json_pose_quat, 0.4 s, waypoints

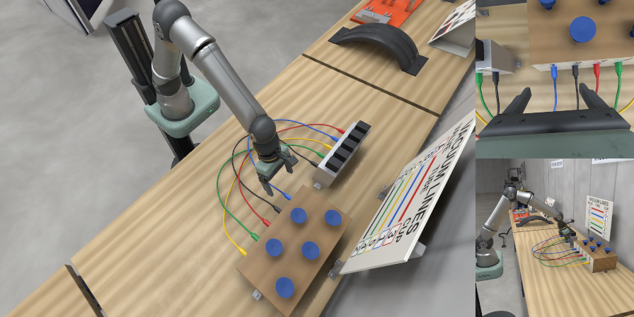R 656 -41 128, 39 0 -92, 1 -100 0, 98. Base. Camera 793 -344 822, -37 34 -86, 74 67 -6
{"arm": {"position": [0.656, -0.041, 0.128], "rotation": [0.001, 0.980, 0.005, 0.197], "gripper": 0.098}, "base": [0.000, 0.000, 0.000]}

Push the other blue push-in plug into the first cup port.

{"arm": {"position": [0.609, -0.041, 0.188], "rotation": [0.001, 0.981, 0.005, 0.195], "gripper": 0.110}}
